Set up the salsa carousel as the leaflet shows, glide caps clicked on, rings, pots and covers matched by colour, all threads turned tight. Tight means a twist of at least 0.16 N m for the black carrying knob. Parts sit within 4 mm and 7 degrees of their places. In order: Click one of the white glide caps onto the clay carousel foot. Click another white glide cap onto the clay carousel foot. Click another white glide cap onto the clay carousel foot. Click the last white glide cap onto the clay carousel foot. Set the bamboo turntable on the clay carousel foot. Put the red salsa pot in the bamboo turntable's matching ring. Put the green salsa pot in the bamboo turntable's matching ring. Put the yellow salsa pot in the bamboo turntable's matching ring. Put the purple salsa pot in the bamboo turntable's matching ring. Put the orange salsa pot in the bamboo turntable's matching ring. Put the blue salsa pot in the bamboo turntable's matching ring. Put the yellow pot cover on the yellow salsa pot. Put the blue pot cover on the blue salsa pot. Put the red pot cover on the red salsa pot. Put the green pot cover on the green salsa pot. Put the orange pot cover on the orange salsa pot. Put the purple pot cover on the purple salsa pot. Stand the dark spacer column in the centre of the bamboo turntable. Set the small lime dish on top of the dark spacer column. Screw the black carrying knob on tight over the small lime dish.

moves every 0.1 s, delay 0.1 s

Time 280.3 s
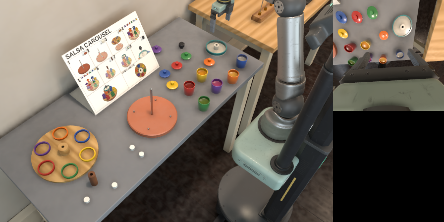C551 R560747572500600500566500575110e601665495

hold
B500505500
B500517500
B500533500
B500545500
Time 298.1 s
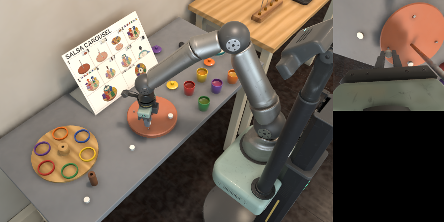C551 R480789460501600500520500598021e549672458

R500518500
R500514500
R500510500
R500507500
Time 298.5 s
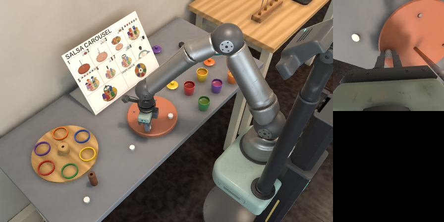C551 R480795460501600500520500598021e545675459

R500506500
R500506500
R500508500
hold
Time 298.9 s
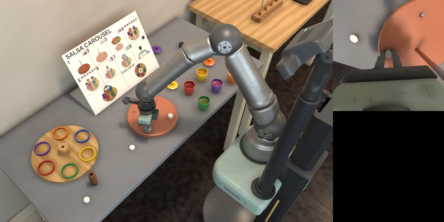C551 R480796460501600500520500598021e545675459

hold
R500503500
R500499500
R500498500
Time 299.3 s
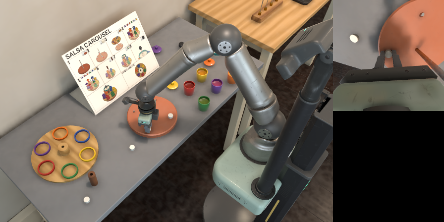C551 R480796460501600500520500598021e545675459

hold
hold
R500498500500500500515
hold
hold
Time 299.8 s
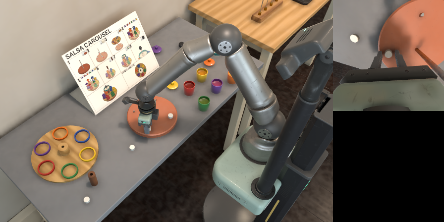C551 R480796460501600500520500598036e545675459

hold
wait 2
R499492499
R497483496500499500500
R487483483500496501500
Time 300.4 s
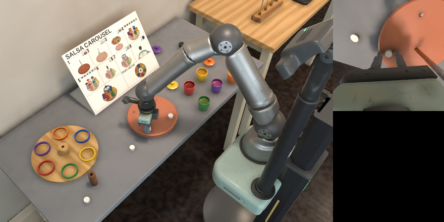C551 R479793460501600500520500598036e547673458

R476489470500493500500
R470494463500491500500
R471498463500490500504
R477499471500492500500
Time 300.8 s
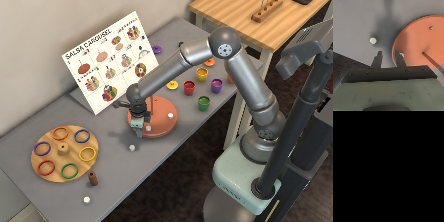C551 R469788446500600500508500600036e540677454

R484500481500495500500
R493500491
hold
R500500500
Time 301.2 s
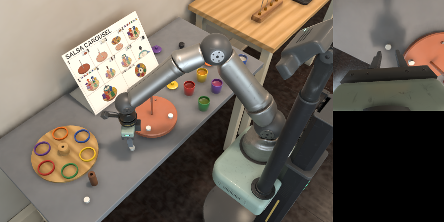C551 R464788439501600500502500600040e537679452

hold
hold
hold
hold
hold
hold
R500500501
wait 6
R500508500
R500518500
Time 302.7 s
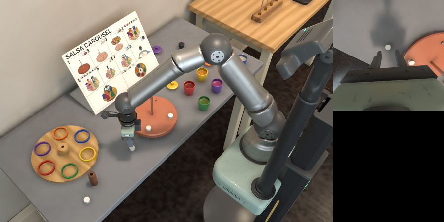C551 R464789439500600500502500600040e536679452

R500526500
R501528500
R501522499
R500513500
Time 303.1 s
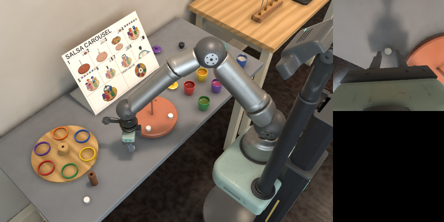C551 R464801439501600500502500600040e531683453

hold
R499501500
R500500500500500501460
R500500500
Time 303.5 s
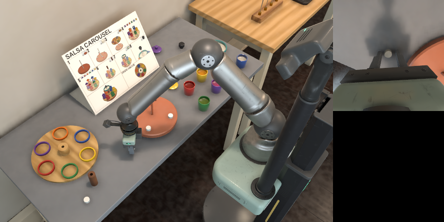C551 R464802439500600500502500600040e531684453

hold
hold
hold
hold
R500490501
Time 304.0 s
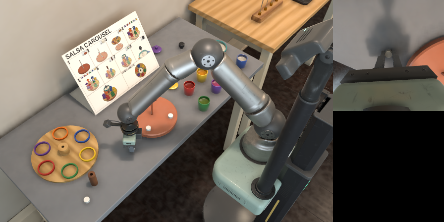C551 R464802439500600500502500600020e531684453

R500480505
R501473519500502500500
R501471533500504500500
R501470541499504500500
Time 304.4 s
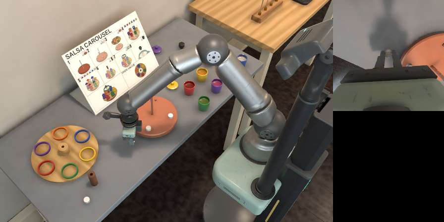C551 R464791447499600500505500600020e537679455

R502472544500504499500
R504473545500505499500
R507473544500505500500
R511472543500505500500
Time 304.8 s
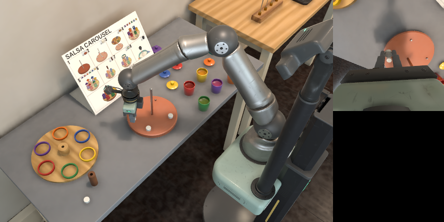C551 R466779467500600500512500599020e544676461

R515472542500505500500
R520473540500504500500
R524473538500504500500
R527476537500505500500
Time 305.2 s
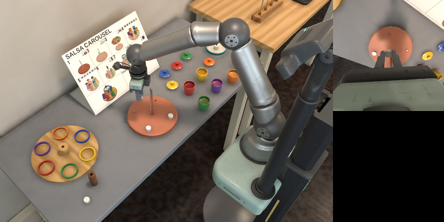C551 R474766485499600499519501598020e554671464

R529484537501505500500
R527505532500504500500
R521527525500503499500
R512543515501503499500e494509517
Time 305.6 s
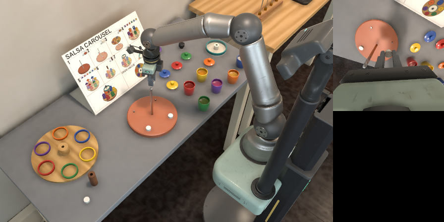C551 R485768499500600500525500597020e560670466

R504547505e489511517
R501538501e488510511
R500527500
R500513500
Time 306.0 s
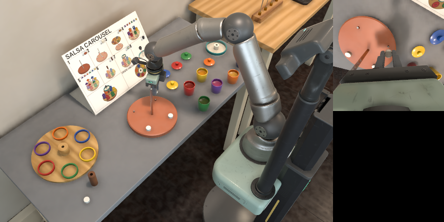C551 R486785501500600500527500596020e555674472

hold
hold
hold
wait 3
R500508500
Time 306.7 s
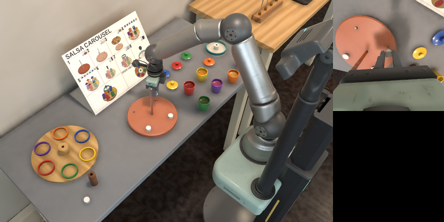C551 R486786501500600501526499596020e555674472

R500515500
R500518500
R501518499
R500515500
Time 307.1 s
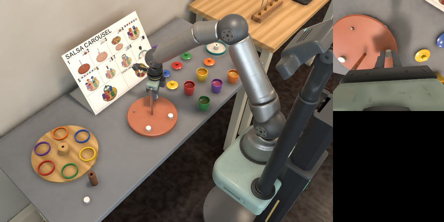C551 R486793500500600500526500596020e552677474

R500510500
R500507500
R500506500
R500506500
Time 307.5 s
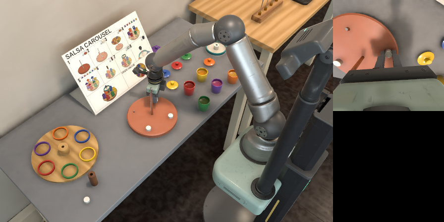C551 R486796500500600501526499596020e550678475

R500507500
R500507500
R500506500
R501502500
R501499500
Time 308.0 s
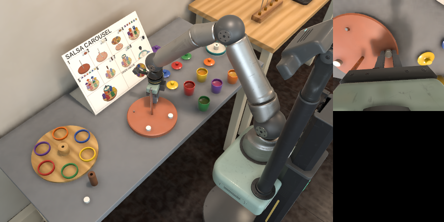C551 R486796500500600500526500596020e550678475

R501498500
R500498500500500500500
hold
hold
R501498500500500500515
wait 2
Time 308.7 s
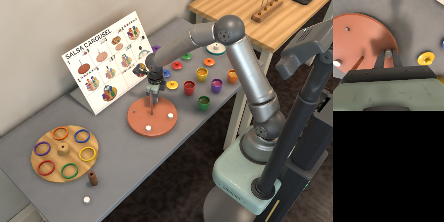C551 R487796500499600500527500596035e551678475

hold
R500500500
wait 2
R500490500
R500478500
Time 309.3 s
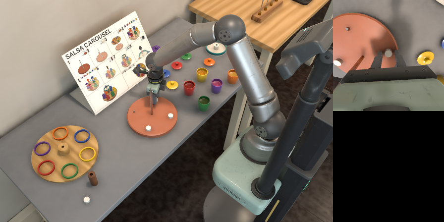C551 R487792500500600500527500596035e551677475

R500464500
R499453500
R500448500
R500448499
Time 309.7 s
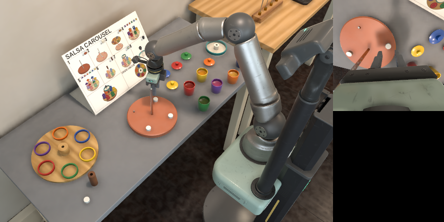C551 R487775500499600501527500596035e559671469

R498448497
R496449493500500500505
R491455483500498500500
R485465471499496500500
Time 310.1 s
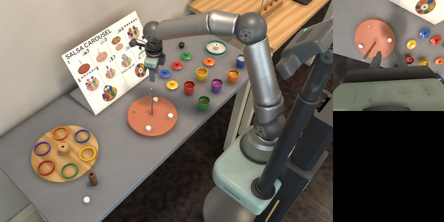C551 R485752496499600501525500597040e564666462

R479479461499494499500
R477491457500493499500
R475500454500493500500
R476505454500494500500
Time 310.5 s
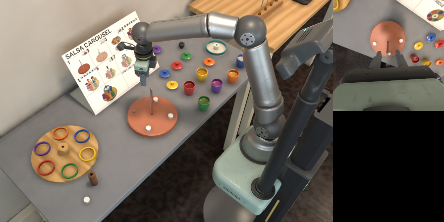C551 R474747475500600500515500599040e561667458

R476509454500494500500
R475511454500494500500
R476513455500494500500
R476515455499493500500
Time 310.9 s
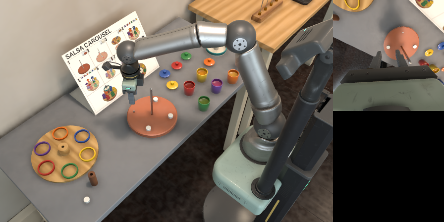C551 R464752457500600500507500600040e552670455

R477517455499493501500
R477519456500493501500
R477518456500493501500
R477519457500494500500
